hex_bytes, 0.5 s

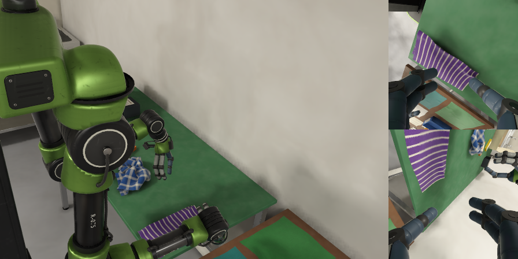R 124 895 890, -13 44 89, -53 -79 31, 48, tips 0 -33 145, 12 32 147, -12 32 147. L -38 894 1113, 15 92 -35, 40 27 88, 48, tips 0 33 146, 12 -32 146, -12 -32 147. Base. Camera 1071, 4 52 85, 100 -9 0

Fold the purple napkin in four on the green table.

80B83B84A85CA8B42C9DB8008008008008008008008008007A377A84479A8A39769E1800800800800800800800800800800800800
